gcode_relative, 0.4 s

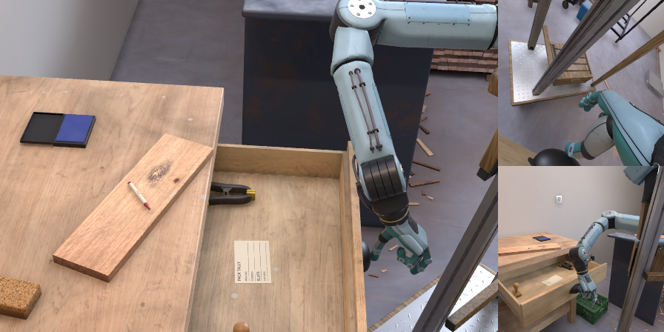R 180 430 31, 19 19 -96, -68 -68 -27, 72, tips 16 8 125, 24 94 125, 7 95 125, -10 40 66, -22 39 60. Camera -510 1482 1249, 58 -53 -63, -66 -75 3

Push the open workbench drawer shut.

G91 G1 X62.6 Y63.6 Z-7.1 A5.7 B-6.2 C-0.3 S84.7
M100 (thumb) -0.4 -5.2 -0.3
